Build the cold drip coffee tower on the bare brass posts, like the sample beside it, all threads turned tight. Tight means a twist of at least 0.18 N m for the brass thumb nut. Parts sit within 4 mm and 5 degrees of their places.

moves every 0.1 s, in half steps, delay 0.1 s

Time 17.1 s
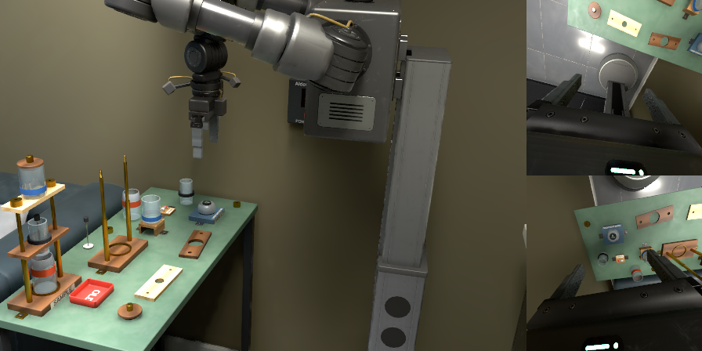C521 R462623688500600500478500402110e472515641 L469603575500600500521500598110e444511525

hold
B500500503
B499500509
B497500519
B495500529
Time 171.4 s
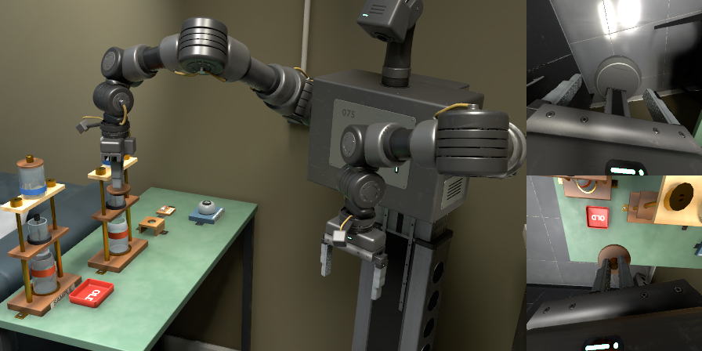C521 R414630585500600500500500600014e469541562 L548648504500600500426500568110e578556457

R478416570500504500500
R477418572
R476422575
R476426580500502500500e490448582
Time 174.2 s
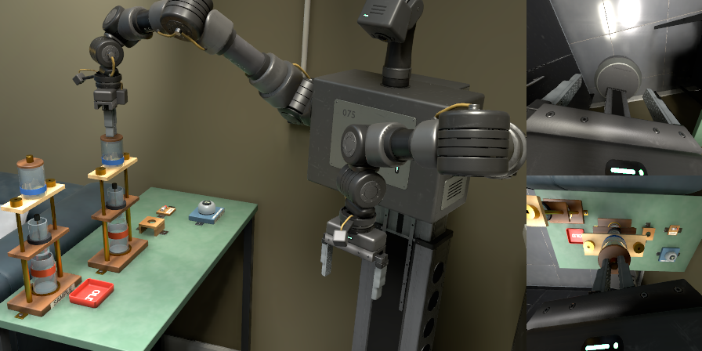C521 R402612622500600500504500600014e457528593 L548648504500600500426500568110e578556457

hold
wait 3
R500500500500500500522
hold
hold
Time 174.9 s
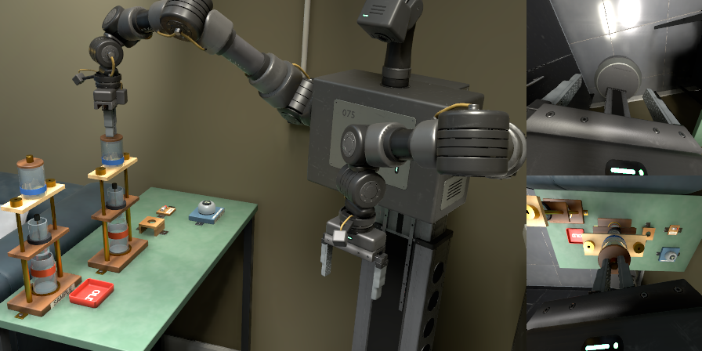C521 R402612622500600500504500600014e457528593 L548648504500600500426500568110e578556457

hold
hold
hold
R500488500
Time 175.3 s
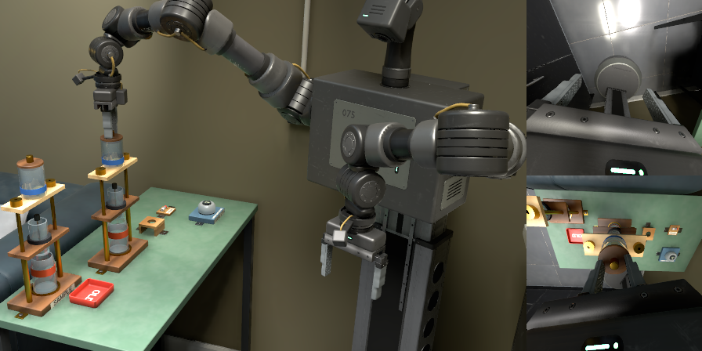C521 R402612622500600500504500600036e457528593 L548648504500600500426500568110e578556457

R502470501
R514452498
R537442494
R556446490
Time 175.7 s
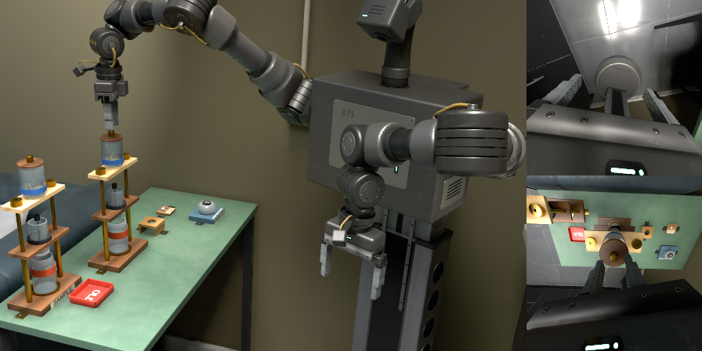C521 R403605622500600499504501600036e459525594 L548648504500600500426500568110e578556457

R566460489
R559472489
R547480492
R529488496
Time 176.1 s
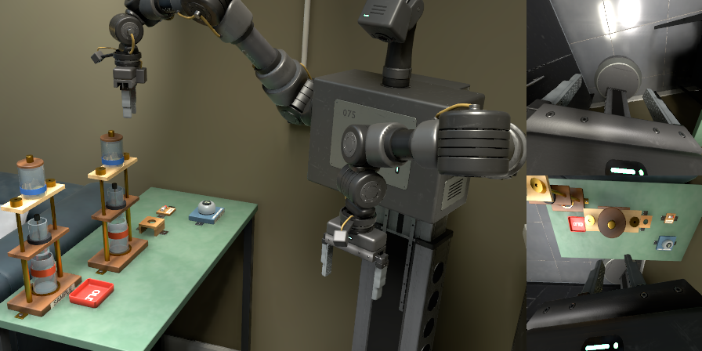C521 R416597620499600499504501600036e469518587 L548648504500600500426500568110e578556457

R512496499
hold
hold
hold
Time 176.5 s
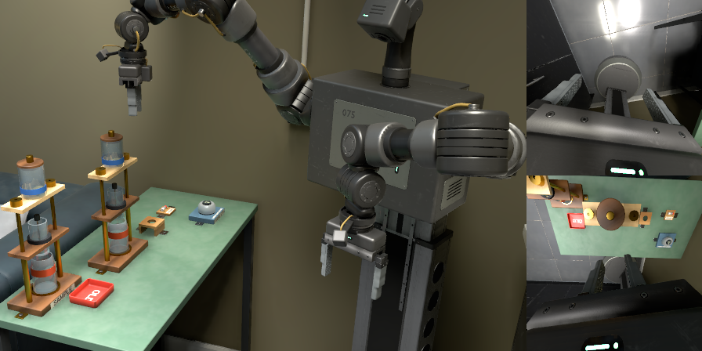C521 R419596619500600499504501600036e472517585 L548648504500600500426500568110e578556457

hold
hold
hold
hold
